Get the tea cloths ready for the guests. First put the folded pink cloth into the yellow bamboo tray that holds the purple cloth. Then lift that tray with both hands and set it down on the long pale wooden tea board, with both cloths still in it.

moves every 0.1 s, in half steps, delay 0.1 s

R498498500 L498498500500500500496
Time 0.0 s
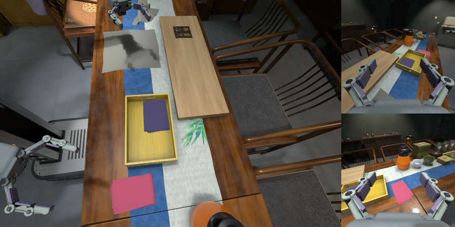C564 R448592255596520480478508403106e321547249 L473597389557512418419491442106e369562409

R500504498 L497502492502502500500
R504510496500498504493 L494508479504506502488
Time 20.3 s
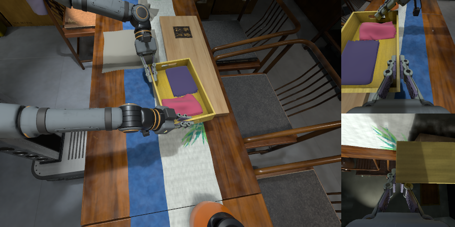C564 R522629304578558522472501596007e400571279 L488629352523557421404499472006e402561386

Re496526500 Le488534497
Re496528500 Le488536497
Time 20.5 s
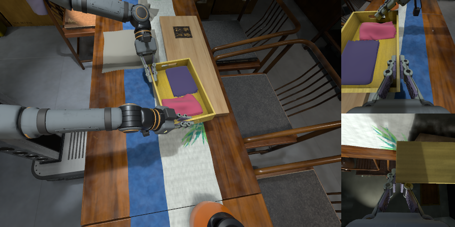C564 R522629304578558522472501596007e399573279 L488629352523557421404499472006e401563386

Re496532500 L498494498500500498500e488538497
Re496536500 Le488542497
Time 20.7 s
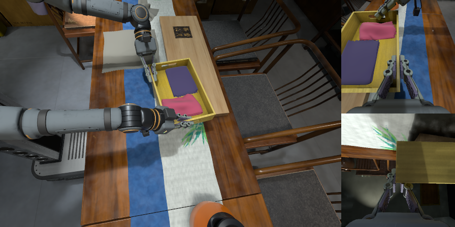C564 R522629304578558522472501596007e399575279 L488629352523558421404499472006e400566386

R498494500e496538500 Le488546497
Re496542500 Le490548499
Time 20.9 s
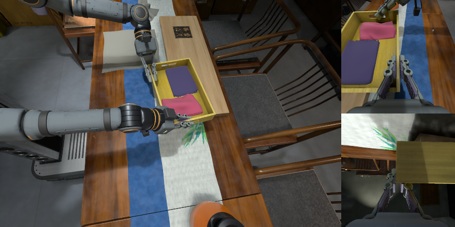C564 R522629304578558522472501596007e398578279 L488629352523558422404500472006e398570385

Re496546500 Le492550499
R498496502e498548500 Le492552499
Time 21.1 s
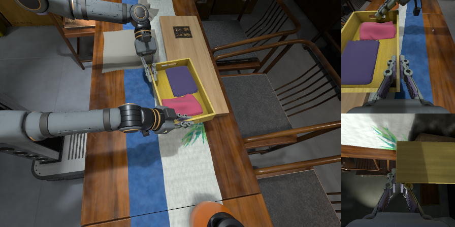C564 R522629304578558522472501596007e397581279 L488629352523558422404500471006e397574385

Re498550500 Le494554500
Re500552500 Le496556500
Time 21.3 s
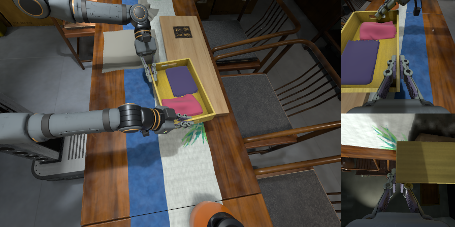C564 R522629304578558522472501596007e397585279 L488629352523558422404500471007e396578385

Re500554500 Le496556500
R498496500502500498500e502554500 Le498556500
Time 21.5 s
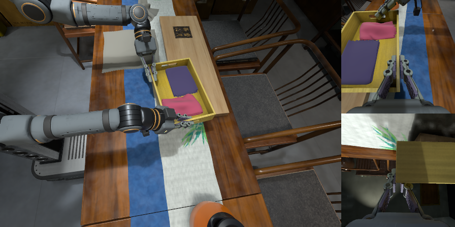C564 R522629304578558522472501596007e396592279 L488629352523558422404500471006e394585385

Re504554500 Le500554500
Re504554502 Le502554500
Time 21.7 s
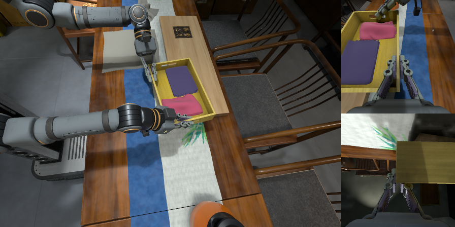C564 R522629304578558523472500596007e396594279 L488629352523558422404500471006e394588385

Re506554502 Le504554502
Re508554503 Le506554502
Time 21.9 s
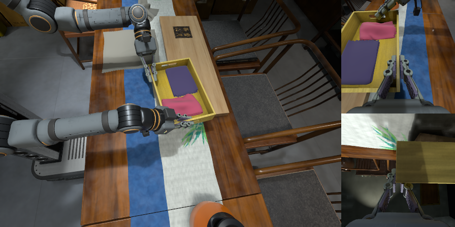C564 R522629304579558523472500596007e396599279 L488629352523558422404500471006e394592385

Re510554503 Le506552502
Re512552503 Le508552503
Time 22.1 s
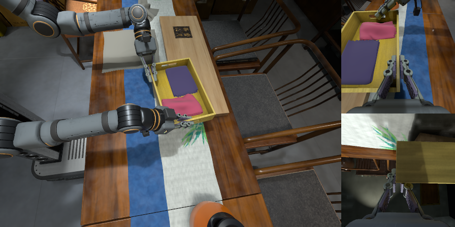C564 R522629304579558523472500596007e396603279 L488629352523558422404500471006e394597385

R498496502e512552503 Le510550503
Re514550503 Le510550503
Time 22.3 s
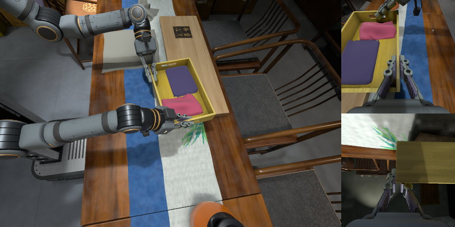C564 R522629304579557523472500596007e397607279 L488629352523558422404500471006e394602385

Re514550503 Le512548503
Re516548503 Le512548503
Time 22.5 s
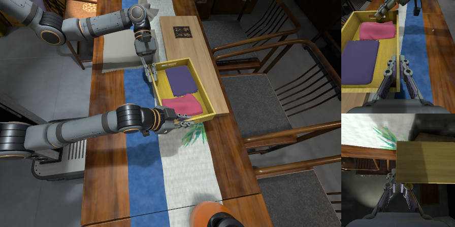C564 R522629304579557523472500596007e398612280 L488629352523558422404500471006e394606385

Re518548503 Le514546503
Re518548503 Le514546503
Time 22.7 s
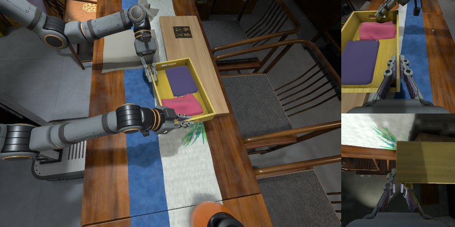C564 R522629304579557523472500596007e398616280 L488629352523558422404500471006e395610385

Re520548504 Le516546503
Re520548504 Le516546503
